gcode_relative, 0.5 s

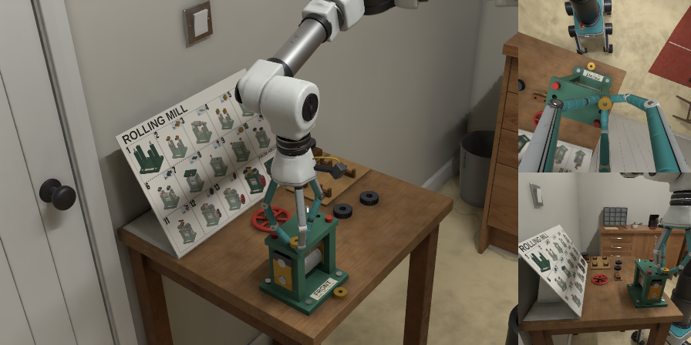R 479 99 163, 0 0 -100, 55 83 0, 24, tips 0 -17 200, 17 10 200, -16 9 200. Base. Camera 198 1083 972, 28 -79 -54, -95 -30 -6

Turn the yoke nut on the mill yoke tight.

G91 G1 X0.1 Y0.5 Z0.2 A-0.2 B0.1 C-33.5 S6.0
M100 (thumb) 0.0 6.6 -3.3
M100 (index) -9.3 -5.0 -4.8
M100 (middle) 11.1 -6.7 -5.2
